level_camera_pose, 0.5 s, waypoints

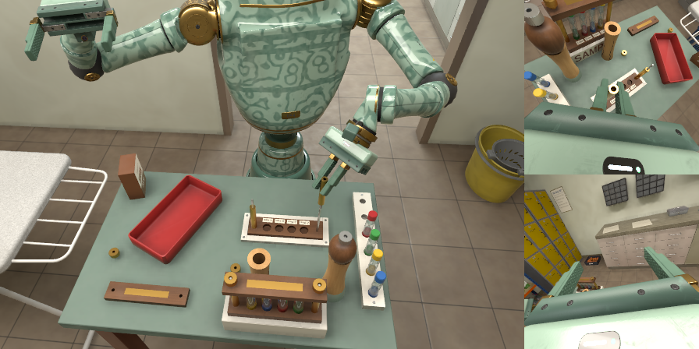R -327 299 555, 15 13 -98, -99 2 -15, 110. L 112 610 501, -55 71 -44, -63 -1 78, 14. Base. Camera 808, -2 75 66, 100 3 0
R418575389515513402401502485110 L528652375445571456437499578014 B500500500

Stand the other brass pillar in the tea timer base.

L528655375445571456437499578009 B500499500
